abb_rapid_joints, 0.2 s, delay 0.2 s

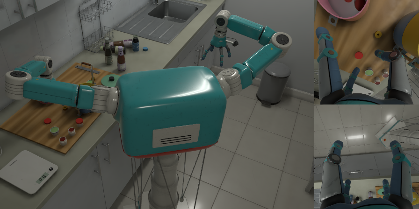R joints 81 88 -56 120 111 -100 -37, 361 -344 299, 0 0 -100, 0 100 0, 126, tips 0 -73 123, 72 0 123, 0 72 123, -72 0 123. L joints 58 100 -71 105 -81 72 -32, 374 525 137, 1 1 -100, 65 -76 0, 54, tips 0 33 123, 94 0 110, 0 -34 123, -94 0 111. Torso joints 522. Base. Camera -930 267 1167, 74 -17 -66, -21 -98 2
T_ROB_R: MoveAbsJ [80.8,88.0,-56.3,119.6,110.7,-99.5,-36.9], vmax, fine, tool0;
T_ROB_R: g_MoveTo 126.1;
T_ROB_R: Set_thumb [0.0,-72.6,123.2];
T_ROB_R: Set_index [72.4,0.0,123.3];
T_ROB_R: Set_middle [0.0,72.4,123.3];
T_ROB_R: Set_ring [-72.4,0.0,123.3];
T_ROB_L: MoveAbsJ [58.1,100.2,-71.1,105.0,-81.3,72.0,-31.5], vmax, fine, tool0;
T_ROB_L: g_MoveTo 53.8;
T_ROB_L: Set_thumb [0.0,33.3,122.8];
T_ROB_L: Set_index [94.3,0.0,110.3];
T_ROB_L: Set_middle [0.0,-33.8,122.9];
T_ROB_L: Set_ring [-93.8,0.0,110.7];
Set_torso [522.5];
Set_base [0.0,0.0,0.0];

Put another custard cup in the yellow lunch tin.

T_ROB_L: MoveAbsJ [47.2,115.7,-76.1,122.7,-83.4,55.6,-59.4], vmax, fine, tool0;
T_ROB_L: g_MoveTo 53.5;
T_ROB_L: Set_thumb [0.0,33.4,122.8];
T_ROB_L: Set_index [97.0,0.0,107.5];
T_ROB_L: Set_middle [0.0,-34.0,122.8];
T_ROB_L: Set_ring [-95.9,0.0,108.6];
